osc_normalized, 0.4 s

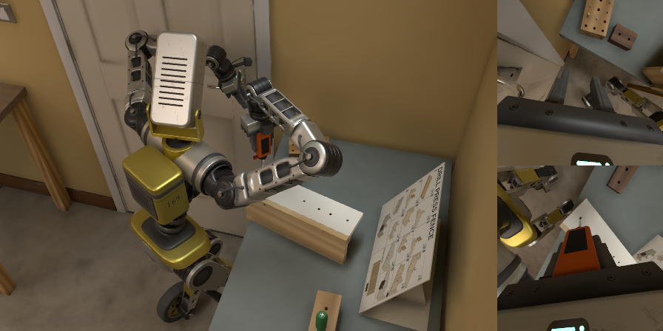R 239 -139 310, 0 1 -100, 96 -27 0, 42. L 406 126 226, 29 -31 -91, -71 -71 1, 36. Base. Camera -538 -1006 1445, 44 53 -73, 73 -68 -5

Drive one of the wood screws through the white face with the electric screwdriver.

[0.001, -0.001, -0.077, 0.000, 0.000, 0.000, 0.42, 0.000, 0.000, 0.000, 0.000, 0.000, 0.000, 0.35, 0.000, 0.000, 0.000]
